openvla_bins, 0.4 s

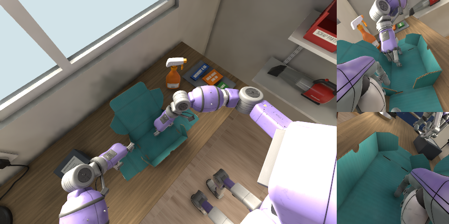R -24 95 795, -1 39 92, -82 52 -24, 41, tips 15 8 117, 15 85 118, 6 43 74, -10 40 66. L -180 197 654, 11 39 92, -53 80 -27, 30, tips 16 -16 107, 16 -78 107, 6 -44 74, -10 -40 66. Base. Camera 1577, 1 -40 -92

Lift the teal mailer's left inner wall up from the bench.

128 128 128 128 128 128 110 129 129 128 128 128 128 128 128 128 128 128 128 107 160 145 140 133 167 80 128 128 128 128 128 128 128 128 128 128 128 128 128 128 128
